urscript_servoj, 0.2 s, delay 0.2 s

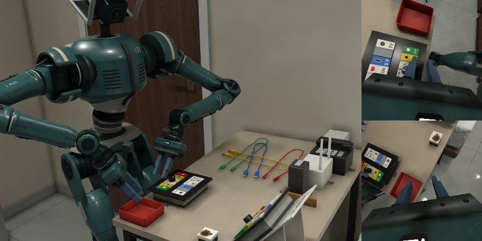R joints 90 71 -120 125 -116 31 14, 402 -205 126, 37 44 -82, 76 -65 -1, 50. L joints 48 41 -91 128 -137 50 12, 272 -4 72, 8 -60 -80, -98 -19 5, 26. Torso joints 419. Base. Camera 1262 -824 691, -69 65 -32, 70 71 -6
servoj([1.5733, 1.2458, -2.0930, 2.1875, -2.0325, 0.5487, 0.2424]) # right
rq_move(139) # right
servoj([0.8322, 0.7224, -1.5933, 2.2330, -2.3992, 0.8732, 0.2034]) # left
rq_move(196) # left
set_torso([0.419])
set_base([0.000, 0.000, 0.0000])

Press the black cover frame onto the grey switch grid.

servoj([1.5696, 1.2440, -2.0937, 2.1851, -2.0370, 0.5456, 0.2449]) # right
servoj([0.9169, 0.7812, -1.5917, 2.1941, -2.2779, 0.8153, 0.1010]) # left
set_torso([0.420])
